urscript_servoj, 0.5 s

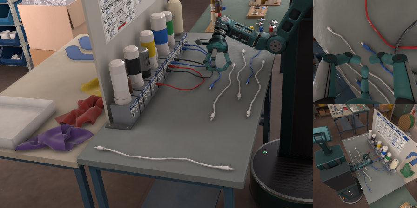R joints 98 18 94 79 -103 110, 215 -393 63, 58 0 -82, -82 1 -58, 22, tips 0 -19 137, 17 10 136, -17 10 137. Torso joints 661. Base. Camera 1778 -41 850, -80 -33 -50, -32 94 -12
servoj([1.7135, 0.3222, 1.6410, 1.3818, -1.7912, 1.9279])
rq_move(217)
set_thumb([0.000, -0.019, 0.137])
set_index([0.017, 0.010, 0.136])
set_middle([-0.017, 0.010, 0.137])
set_torso([0.661])
set_base([0.000, 0.000, 0.0000])

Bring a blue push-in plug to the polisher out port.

servoj([1.6212, 0.3074, 1.5260, 1.3267, -1.6578, 1.8203])
rq_move(216)
set_index([0.016, 0.009, 0.136])
set_middle([-0.016, 0.010, 0.136])
set_base([0.000, 0.000, 0.0002])
